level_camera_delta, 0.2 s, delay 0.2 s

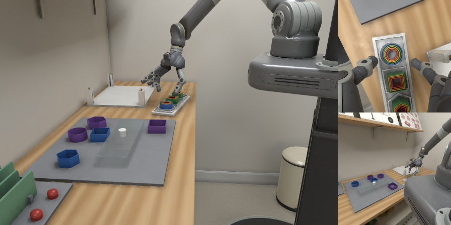R -10 363 1312, -23 93 -30, -86 -5 51, 71, tips 0 -48 176, 30 124 157, 0 46 178, -30 124 157. Camera 472, 0 35 94, 100 1 0

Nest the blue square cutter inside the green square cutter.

R463499410504525497501t500500500i500500500m500500500r500500500
